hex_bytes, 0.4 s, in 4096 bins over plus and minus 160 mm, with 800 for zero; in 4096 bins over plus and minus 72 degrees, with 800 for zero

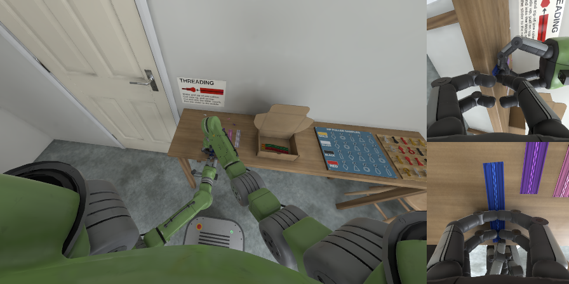R -8 749 426, 1 100 4, 99 0 -10, 0, tips 18 -6 132, 18 5 132, -18 9 130, -18 -9 130. L -7 741 376, 16 25 96, 20 -95 22, 0, tips 0 1 147, 18 -11 108, -18 -11 109, -18 12 109. Base. Camera 749, 0 83 55, 100 0 0

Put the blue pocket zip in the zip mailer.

9897F780C800800800FFF800800800800800800800800800800800800800800800800800800FFF8007E97F1800800800800800800800800800800800800
